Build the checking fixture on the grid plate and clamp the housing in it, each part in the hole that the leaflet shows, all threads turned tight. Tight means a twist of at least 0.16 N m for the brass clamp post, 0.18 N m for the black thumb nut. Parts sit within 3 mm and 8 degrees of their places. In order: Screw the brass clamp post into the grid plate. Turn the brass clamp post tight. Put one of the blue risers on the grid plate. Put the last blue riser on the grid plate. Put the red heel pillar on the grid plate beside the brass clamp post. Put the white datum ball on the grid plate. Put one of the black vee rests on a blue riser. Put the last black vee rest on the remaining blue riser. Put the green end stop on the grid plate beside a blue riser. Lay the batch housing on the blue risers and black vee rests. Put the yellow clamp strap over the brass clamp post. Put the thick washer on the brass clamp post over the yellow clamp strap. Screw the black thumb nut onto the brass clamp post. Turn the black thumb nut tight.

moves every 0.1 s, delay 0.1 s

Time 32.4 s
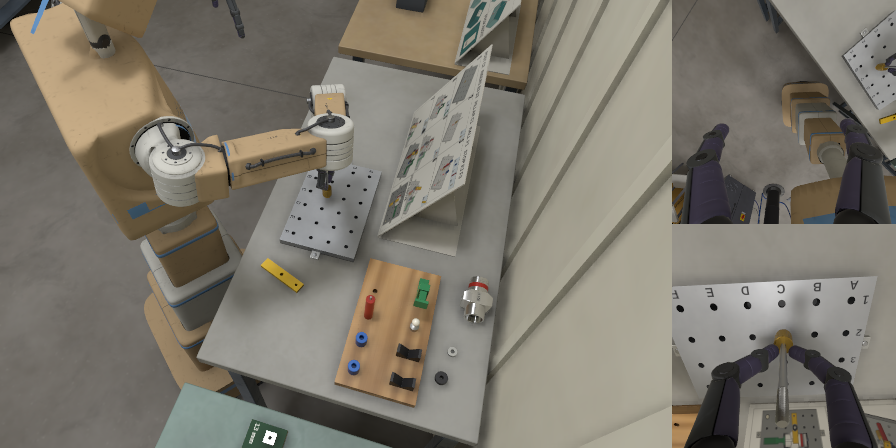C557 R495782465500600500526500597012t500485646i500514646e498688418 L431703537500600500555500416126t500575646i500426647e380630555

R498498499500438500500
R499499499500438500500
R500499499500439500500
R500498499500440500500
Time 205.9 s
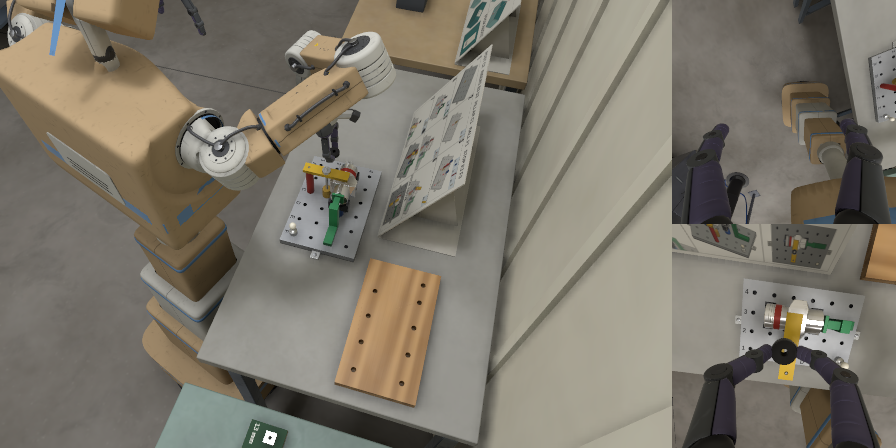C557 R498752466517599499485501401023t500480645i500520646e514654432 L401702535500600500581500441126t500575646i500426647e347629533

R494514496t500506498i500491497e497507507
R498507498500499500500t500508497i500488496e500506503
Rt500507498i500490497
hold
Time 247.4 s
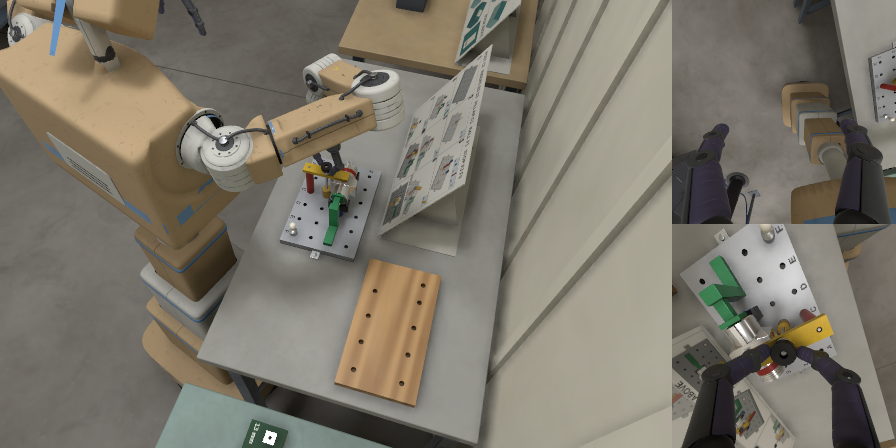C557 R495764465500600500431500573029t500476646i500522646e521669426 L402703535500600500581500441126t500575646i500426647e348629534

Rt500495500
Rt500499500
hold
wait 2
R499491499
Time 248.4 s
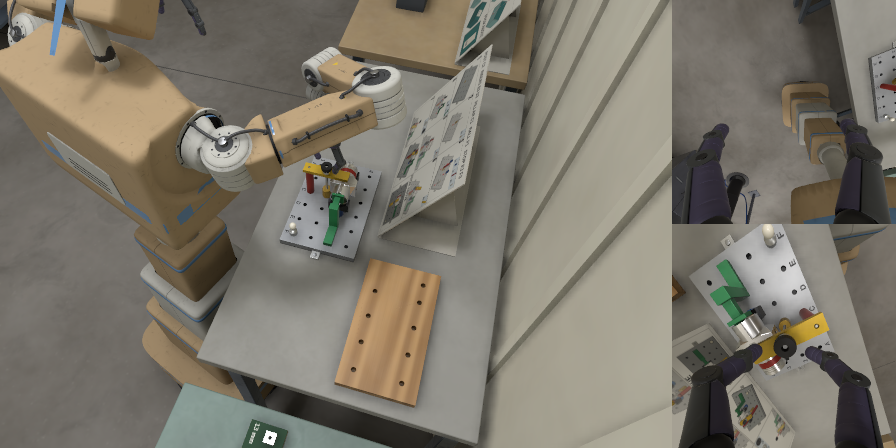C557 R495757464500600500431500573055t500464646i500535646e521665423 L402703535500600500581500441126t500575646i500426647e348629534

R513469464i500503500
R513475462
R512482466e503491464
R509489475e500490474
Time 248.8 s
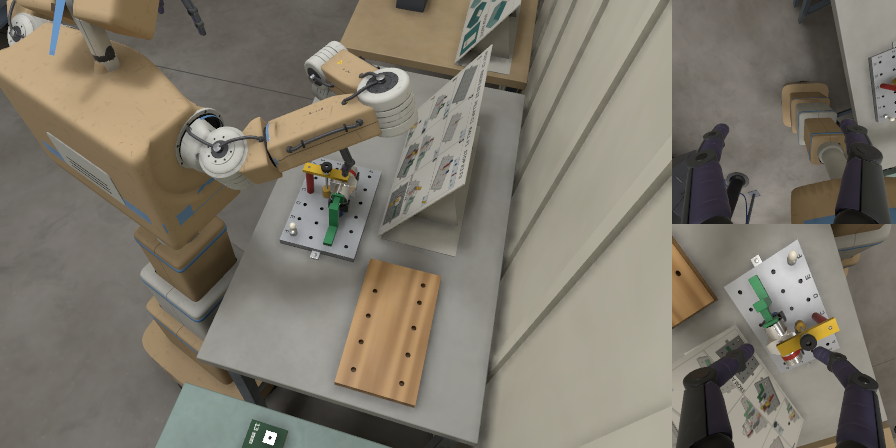C557 R500745452500600501431499573070t500457646i500543646e523655407 L402702535500600500581500441126t500575646i500426647e348629534

R506492483e499493483
R502495492
hold
hold
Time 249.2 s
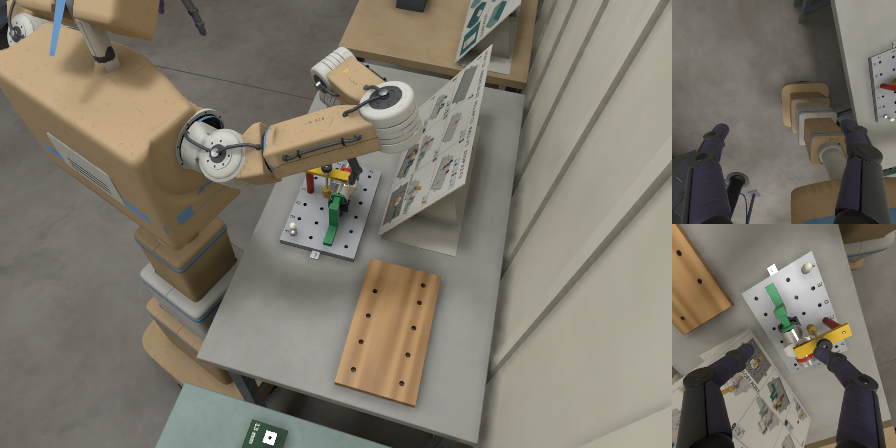C557 R504742444500600500431500573070t500457646i500543646e523652398 L402702535500600500581500441126t500575646i500426647e348629534

hold
hold
hold
hold
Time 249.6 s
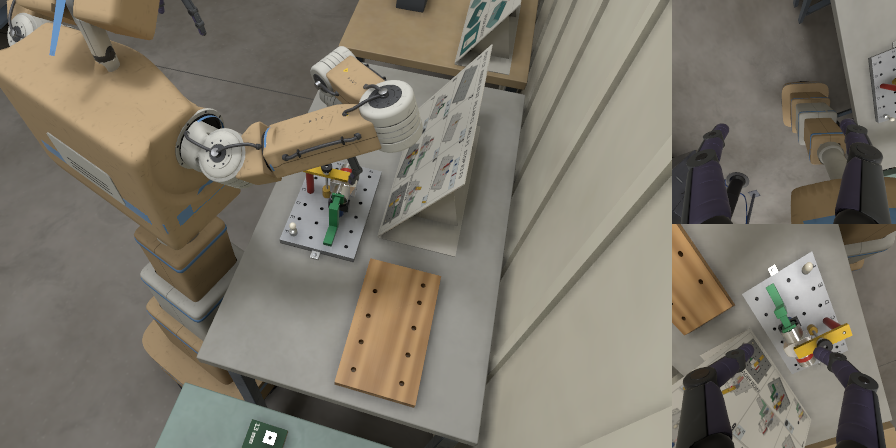C557 R504742444500600500431500573070t500457646i500543646e523652399 L402703535500600500581500441126t500575646i500426647e348629534

hold
hold
hold
hold
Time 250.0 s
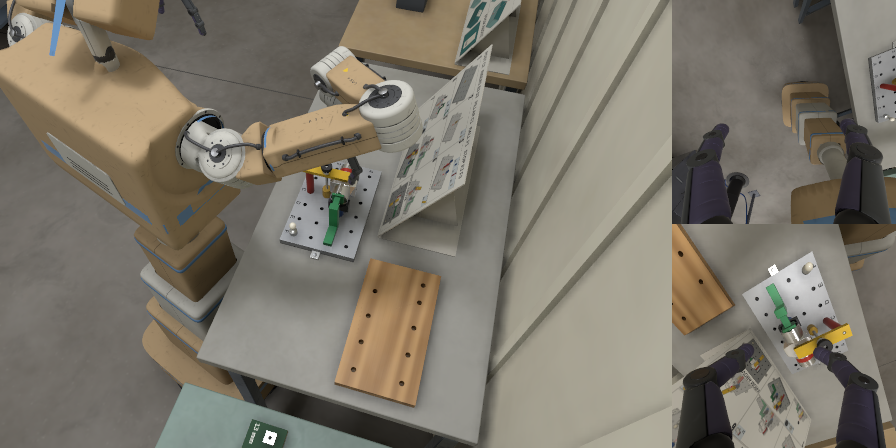C557 R504742444500600500431500573070t500457646i500543646e523652399 L402702535500600500581500441126t500575646i500426647e348629534

hold
hold
hold
hold
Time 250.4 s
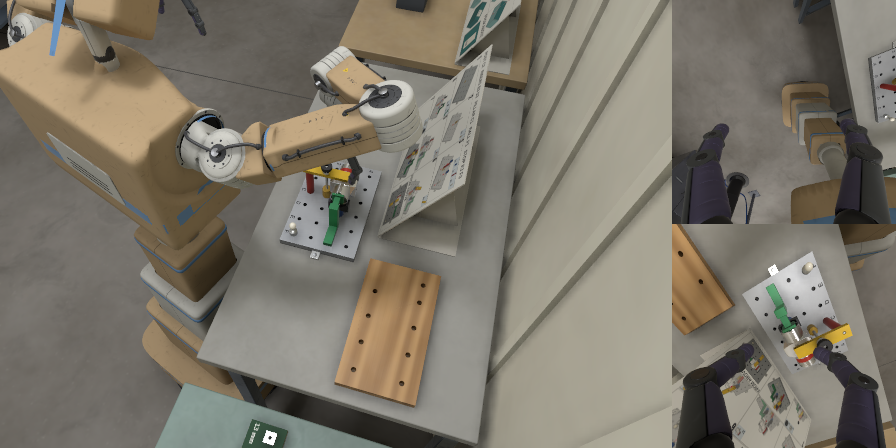C557 R504742444500600500431500573070t500457646i500543646e523652399 L402702535500600500581500441126t500575646i500426647e348629534

done
